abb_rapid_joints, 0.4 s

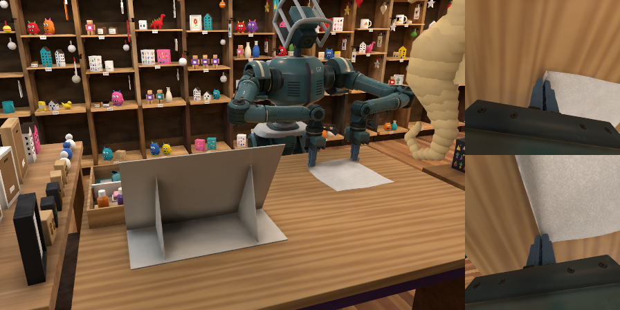R joints 73 34 -87 113 -105 90 -10, 383 -99 28, -1 -1 -100, 100 -2 -1, 2. L joints 75 35 -88 113 -103 88 165, 386 101 29, -1 -1 -100, 100 -5 -1, 2. Torso joints 304. Base. Camera 1626 -850 560, -90 30 -33, 32 95 -1
T_ROB_R: MoveAbsJ [73.4,34.4,-87.0,113.2,-104.8,89.8,-10.2], vmax, fine, tool0;
T_ROB_R: g_MoveTo 2.3;
T_ROB_L: MoveAbsJ [74.9,35.3,-88.4,112.8,-103.2,87.7,164.5], vmax, fine, tool0;
T_ROB_L: g_MoveTo 2.4;
Set_torso [304.4];
Set_base [0.0,0.0,0.0];

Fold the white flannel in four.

T_ROB_R: MoveAbsJ [75.0,34.4,-85.7,112.8,-102.7,91.3,-10.9], vmax, fine, tool0;
T_ROB_R: g_MoveTo 0.0;
T_ROB_L: MoveAbsJ [76.5,35.0,-87.1,112.2,-101.2,89.2,163.9], vmax, fine, tool0;
T_ROB_L: g_MoveTo 0.0;
Set_base [0.0,-0.2,0.0];
